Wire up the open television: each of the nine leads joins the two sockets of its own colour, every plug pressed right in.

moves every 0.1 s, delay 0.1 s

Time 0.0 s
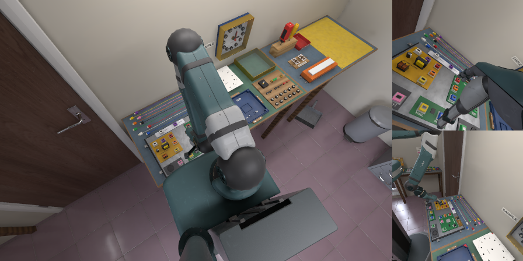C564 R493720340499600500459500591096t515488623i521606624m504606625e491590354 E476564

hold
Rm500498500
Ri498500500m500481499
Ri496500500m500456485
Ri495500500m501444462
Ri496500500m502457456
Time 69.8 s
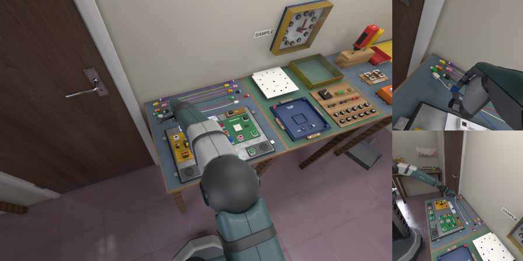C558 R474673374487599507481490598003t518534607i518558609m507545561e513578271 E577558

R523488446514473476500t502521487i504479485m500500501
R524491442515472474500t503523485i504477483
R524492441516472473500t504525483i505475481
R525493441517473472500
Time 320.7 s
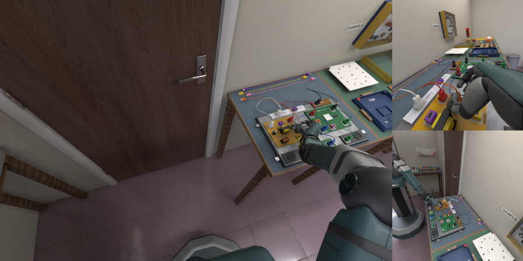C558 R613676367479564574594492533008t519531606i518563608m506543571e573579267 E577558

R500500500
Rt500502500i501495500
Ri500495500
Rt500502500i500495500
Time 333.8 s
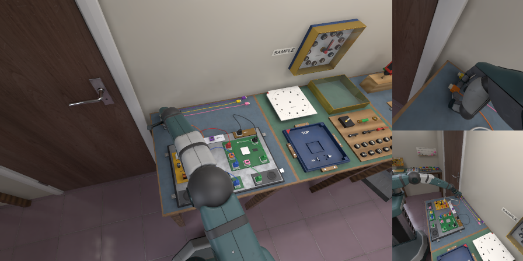C558 R460691377487599499479499598002t518534606i518558608m506543568e506602276 E577558

R502496500
R503488500
R504477499501499499500t502521486i505480485m500500497
R508468496503496497500t502517489i504483488
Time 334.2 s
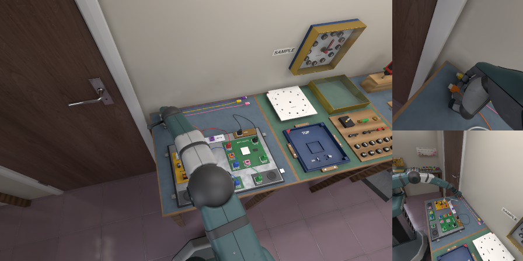C558 R461689376487599498479499598002t518534607i518558608m507543566e507600275 E577558

R512461494505493495500t501513492i503486491m500500497
R516458490506490492500t501511494i503488493m500501498
R517459486508486490500t501512493i503487492
R518467478513480485500m500502500
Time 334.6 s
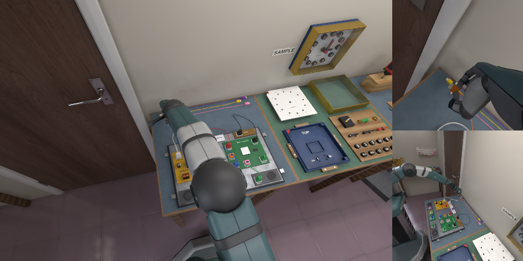C558 R466674374494600504469494595002t518534606i520558608m507544562e509584272 E577558

R519475469517474480500t501515492i499486490
R520481463519471476500t502517490i500483488
R520484461520470473500t502519488i501481486
R521485461521471472500t503522486i504479484
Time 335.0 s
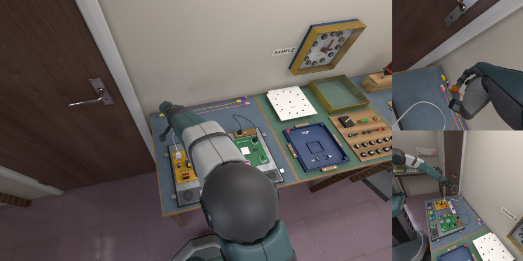C558 R474662364515594530436486576003t517534606i519558608m507546562e513563261 E577558

R521487463520474473500t504524484i506477482
R517490471516481478500
R512494481511487485500
R506497491505494492500t502522486
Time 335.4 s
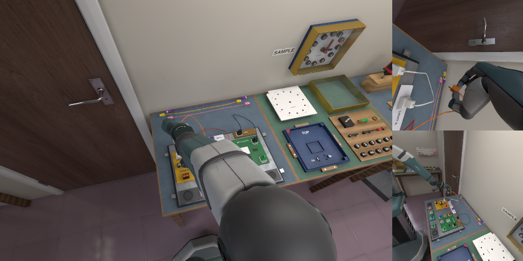C558 R483655350530572563410498544001t519536605i518558608m507546562e517551251 E577558

R502499497501498497500t501518490i504480486
R501500500t501514493i504483489m500500498
Rt500510495i503487491
Rt500508496i502488492m500500499
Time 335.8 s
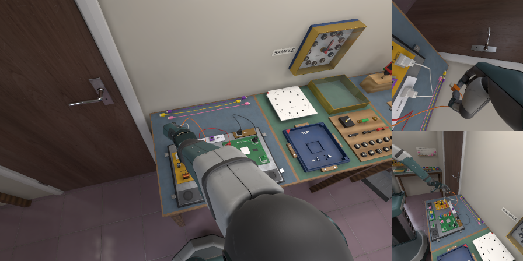C558 R485654348531566568408503539001t519536605i519558608m507546562e517549249 E577558

Rm500500501
hold
hold
hold
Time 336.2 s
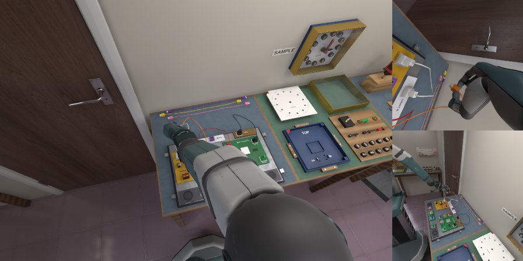C558 R485654348531567568408503539002t518535605i518558608m507546562e517549249 E577558

hold
hold
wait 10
R499500500 B500500496
B500500485
